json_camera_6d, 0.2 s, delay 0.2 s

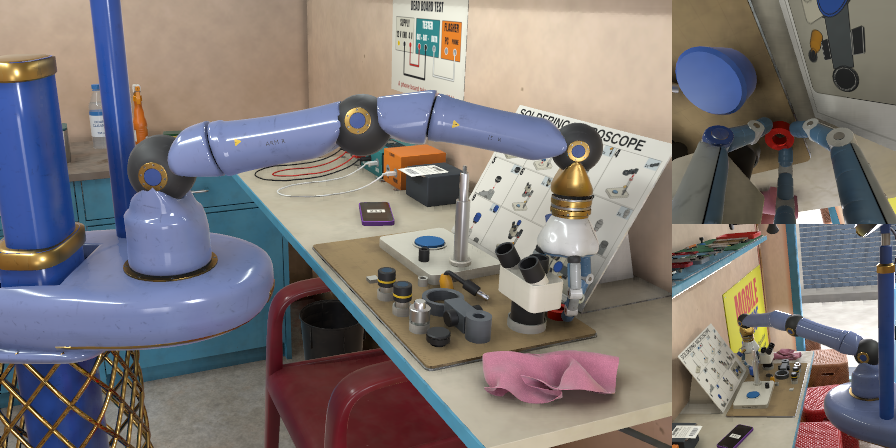R 356 130 1112, -1 97 25, 85 14 -50, 27, tips 0 -24 147, 14 8 145, -20 14 147. Base. Camera 507, -1 -95 -32
{"arm": {"position": [0.356, 0.130, 1.112], "rotation": [0.519, -0.210, 0.829, 0.855, 0.137, -0.500], "gripper": 0.027, "thumb": [0.000, -0.024, 0.147], "index": [0.014, 0.008, 0.145], "middle": [-0.020, 0.014, 0.147]}, "base": [0.000, 0.000, 0.000]}

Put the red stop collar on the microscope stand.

{"arm": {"position": [0.354, 0.099, 1.103], "rotation": [0.519, -0.210, 0.829, 0.855, 0.136, -0.500], "gripper": 0.012, "thumb": [0.000, -0.014, 0.143], "index": [0.008, 0.005, 0.142], "middle": [-0.009, 0.002, 0.141]}, "base": [0.000, 0.000, 0.000]}
